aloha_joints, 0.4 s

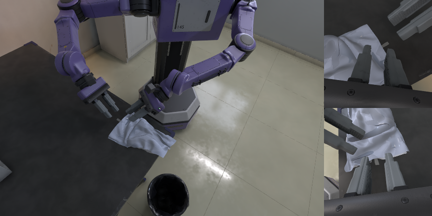R joints 131 102 47 108 98 60 -63, 501 -403 783, 55 52 -66, 69 -73 0, 25. L joints 78 -15 90 55 79 34 -20, 517 -331 771, 20 -81 -55, -97 -24 0, 25. Torso joints 553. Camera 884 -335 1342, -55 18 -82, 19 98 9
[1.366, -0.259, 1.575, 0.968, 1.379, 0.602, -0.345, 0.27, 2.279, 1.788, 0.822, 1.891, 1.718, 1.043, -1.091, 0.27, 0.553]

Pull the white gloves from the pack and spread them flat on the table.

[1.289, -0.317, 1.638, 0.819, 1.502, 0.626, -0.628, 0.27, 2.279, 1.788, 0.822, 1.891, 1.718, 1.043, -1.092, 0.27, 0.553]
